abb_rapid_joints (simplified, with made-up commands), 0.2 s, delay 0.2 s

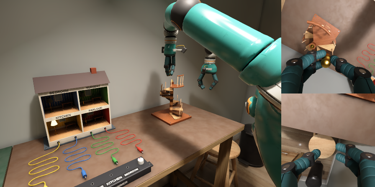R joints 108 92 -72 117 104 -90 48, 447 -300 938, 0 0 -100, 100 4 0, 30, tips 0 -24 145, 12 23 146, -12 23 146. L joints 149 30 -107 60 -48 87 158, 554 -29 1053, 2 0 -100, -27 96 0, 7, tips 0 12 145, 12 -12 147, -12 -13 146. Torso joints 391. Base. Camera 99 666 1183, 66 -69 -29, -73 -69 -2
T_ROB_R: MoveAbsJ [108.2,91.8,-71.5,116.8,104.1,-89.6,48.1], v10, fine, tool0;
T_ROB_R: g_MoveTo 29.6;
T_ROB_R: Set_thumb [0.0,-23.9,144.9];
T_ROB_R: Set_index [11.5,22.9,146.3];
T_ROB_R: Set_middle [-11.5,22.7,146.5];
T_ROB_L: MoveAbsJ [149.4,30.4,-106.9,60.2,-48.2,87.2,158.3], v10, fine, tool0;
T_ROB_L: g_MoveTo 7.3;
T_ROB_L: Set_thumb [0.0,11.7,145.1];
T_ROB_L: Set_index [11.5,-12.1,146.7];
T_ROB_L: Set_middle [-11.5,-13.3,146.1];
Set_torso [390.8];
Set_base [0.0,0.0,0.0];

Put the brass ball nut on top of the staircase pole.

T_ROB_R: MoveAbsJ [108.2,91.9,-71.5,116.8,104.1,-89.5,48.1], v10, fine, tool0;
T_ROB_R: g_MoveTo 30.1;
T_ROB_R: Set_thumb [0.0,-24.0,144.9];
T_ROB_R: Set_index [11.5,23.0,146.1];
T_ROB_R: Set_middle [-11.5,21.9,146.6];
T_ROB_L: MoveAbsJ [147.1,22.9,-106.8,53.6,-48.2,86.0,160.7], v150, fine, tool0;
T_ROB_L: g_MoveTo 0.0;
T_ROB_L: Set_thumb [0.0,3.9,142.1];
T_ROB_L: Set_index [11.5,-5.8,144.4];
T_ROB_L: Set_middle [-11.5,-7.9,144.2];
